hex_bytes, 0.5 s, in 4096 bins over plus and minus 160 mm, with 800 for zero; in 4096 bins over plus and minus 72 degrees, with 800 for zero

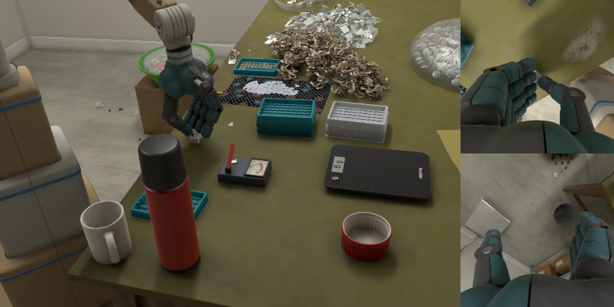R -531 446 405, 0 100 0, 88 0 47, 156, tips 0 -96 181, 43 93 184, 14 93 184, -14 93 184, -43 93 184. L -143 618 1053, 3 100 2, -83 3 -55, 3, tips 0 16 180, 43 -13 183, 14 -13 183, -14 -13 183, -43 -13 183. Camera 1413, -4 56 83, 100 7 0

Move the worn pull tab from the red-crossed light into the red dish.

8008008008008008000008008008008008008008008008008008008008008008007FE805889800800800F9D800800800800800800800800800800800800800800800
